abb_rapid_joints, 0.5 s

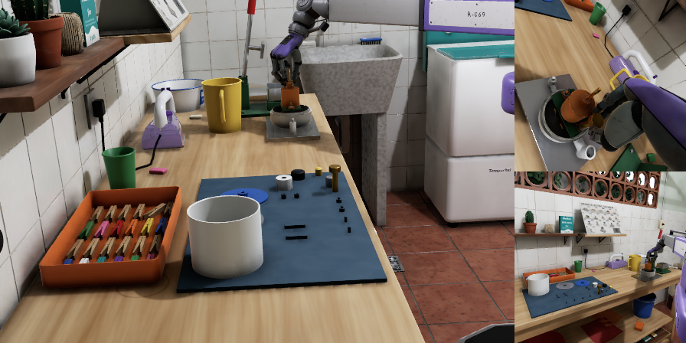R joints 77 91 288 32 -83 -78, 316 -736 146, -7 0 -100, 100 -1 -7, 18, tips 15 30 122, 24 63 123, 6 63 123, -9 31 77, -18 32 69. Torso joints 687. Base. Camera 1371 894 513, -47 -82 -32, -86 51 -6
MoveAbsJ [77.2,90.6,288.0,32.2,-83.4,-78.4], vmax, fine, tool0;
g_MoveTo 17.8;
Set_thumb [14.7,30.4,121.9];
Set_index [24.0,63.3,122.9];
Set_middle [6.4,63.3,122.5];
Set_ring [-8.8,31.1,77.0];
Set_little [-18.0,32.2,68.7];
Set_torso [686.6];
Set_base [0.0,0.0,0.0];

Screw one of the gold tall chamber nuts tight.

MoveAbsJ [75.6,90.6,234.6,23.0,-66.4,-46.2], vmax, fine, tool0;
g_MoveTo 2.1;
Set_thumb [16.6,44.6,117.7];
Set_index [23.1,56.5,121.0];
Set_middle [5.5,56.7,120.4];
Set_ring [-8.7,29.2,69.8];
Set_little [-15.7,30.3,60.4];
